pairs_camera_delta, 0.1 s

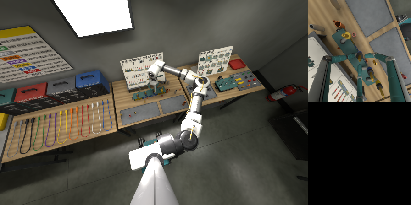R -1 -129 1062, 2 39 92, -72 65 -26, 38, tips 0 -25 199, 22 13 199, -22 13 200. Base. Camera 1082, 0 -40 -92

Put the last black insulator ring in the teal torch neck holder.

position x=+4 y=-5 z=-44 rotation rx=+6.8 ry=-1.9 rz=+0.8 grip=-1 thumb thumb_x=+0 thumb_y=+0 thumb_z=+0 index index_x=-1 index_y=+0 index_z=+0 middle middle_x=+0 middle_y=+0 middle_z=+0 | base forward=+0 left=+0 turn_left=+0.0
